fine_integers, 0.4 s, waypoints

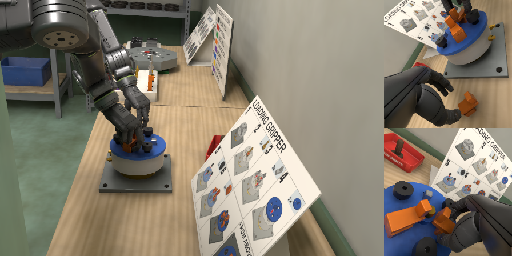R 473 -32 969, 3 2 -100, 88 -47 2, 19, tips 12 23 104, 20 55 104, 8 55 104, -9 36 47, -18 35 43. L 475 174 936, 0 0 -100, -69 72 0, 32, tips 12 -17 104, 20 -61 105, 5 -62 105, -8 -34 55, -18 -32 50. Base. Camera 538 -916 1447, 10 90 -43, 99 -7 7
47263,-3195,96944,-26935,-16136,-524,1939,1216,2314,10404,2022,5497,10441,798,5529,10444,-867,3618,4691,-1835,3495,4277,47520,17448,93553,11744,-29085,41,3211,1234,-1708,10428,1980,-6137,10527,521,-6221,10529,-847,-3419,5527,-1810,-3245,4956,0,0,0

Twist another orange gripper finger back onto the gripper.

47341,-3253,97563,-26910,-16140,-448,498,1515,4742,9517,1830,4487,10173,470,4313,10045,-896,3563,4654,-1779,3419,4338,47658,17456,93538,11741,-29077,42,3245,1221,-1716,10430,1981,-6128,10528,518,-6288,10512,-850,-3424,5514,-1758,-3257,4887,6,1,-1
